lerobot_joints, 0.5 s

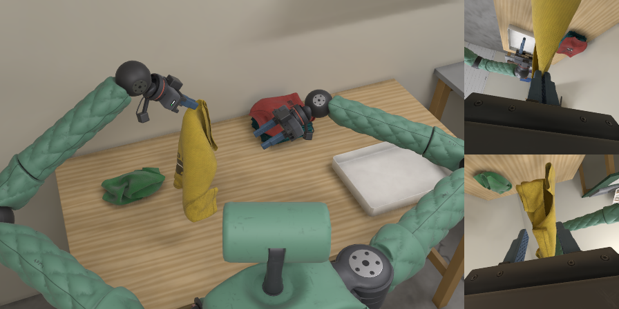R joints 91 73 -82 120 147 -53 -59, 636 -227 325, 0 91 -41, -100 -1 0, 50. L joints 96 39 -60 113 109 -71 1, 648 -18 513, 13 -73 -67, 98 17 -1, 3. Torso joints 589. Base. Camera -458 276 1389, 68 -25 -68, -35 -94 -1
{"right_j1.pos": 91.4, "right_j2.pos": 73.3, "right_j3.pos": -82.4, "right_j4.pos": 119.7, "right_j5.pos": 146.6, "right_j6.pos": -52.8, "right_j7.pos": -59.3, "right_grip.pos": 46, "left_j1.pos": 96.5, "left_j2.pos": 38.9, "left_j3.pos": -59.8, "left_j4.pos": 113.1, "left_j5.pos": 109.3, "left_j6.pos": -70.9, "left_j7.pos": 0.7, "left_grip.pos": 3, "t1.pos": 588.7, "forward.pos": 0.0, "left.pos": 0.0, "turn_left.pos": 0.0}

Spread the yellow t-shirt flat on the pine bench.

{"right_j1.pos": 91.4, "right_j2.pos": 73.3, "right_j3.pos": -82.4, "right_j4.pos": 119.7, "right_j5.pos": 146.6, "right_j6.pos": -52.8, "right_j7.pos": -59.3, "right_grip.pos": 46, "left_j1.pos": 96.5, "left_j2.pos": 38.9, "left_j3.pos": -59.8, "left_j4.pos": 113.1, "left_j5.pos": 109.4, "left_j6.pos": -70.9, "left_j7.pos": 0.6, "left_grip.pos": 0, "t1.pos": 588.7, "forward.pos": 0.0, "left.pos": 0.0, "turn_left.pos": 0.0}
